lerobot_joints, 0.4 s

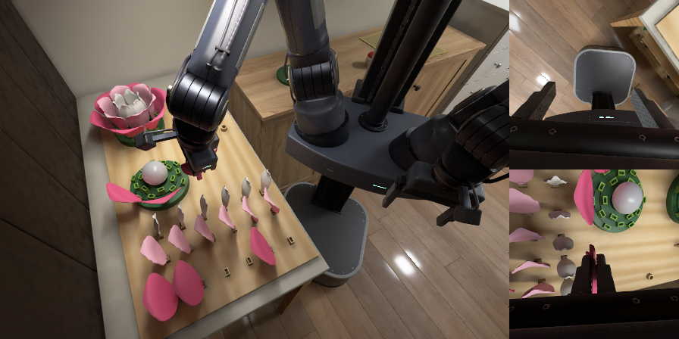R joints -14 17 -28 105 -36 62 44, 394 -381 226, -10 -32 -94, -60 -74 31, 6. L joints -32 14 -2 127 -22 51 45, 302 101 203, 0 0 -100, 0 -100 0, 100. Torso joints 570. Base. Camera 666 -121 684, -55 -22 -80, -39 92 2
{"right_j1.pos": -14.4, "right_j2.pos": 17.1, "right_j3.pos": -28.0, "right_j4.pos": 105.4, "right_j5.pos": -35.6, "right_j6.pos": 61.7, "right_j7.pos": 44.5, "right_grip.pos": 6, "left_j1.pos": -31.6, "left_j2.pos": 14.1, "left_j3.pos": -2.2, "left_j4.pos": 127.3, "left_j5.pos": -21.8, "left_j6.pos": 51.0, "left_j7.pos": 45.2, "left_grip.pos": 91, "t1.pos": 569.7, "forward.pos": 0.0, "left.pos": 0.0, "turn_left.pos": 0.0}

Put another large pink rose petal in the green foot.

{"right_j1.pos": -13.9, "right_j2.pos": 18.8, "right_j3.pos": -31.1, "right_j4.pos": 118.5, "right_j5.pos": -63.2, "right_j6.pos": 48.4, "right_j7.pos": 35.4, "right_grip.pos": 6, "left_j1.pos": -31.6, "left_j2.pos": 14.2, "left_j3.pos": -2.2, "left_j4.pos": 127.2, "left_j5.pos": -21.8, "left_j6.pos": 51.0, "left_j7.pos": 45.1, "left_grip.pos": 91, "t1.pos": 569.6, "forward.pos": -0.1, "left.pos": 0.0, "turn_left.pos": 0.0}
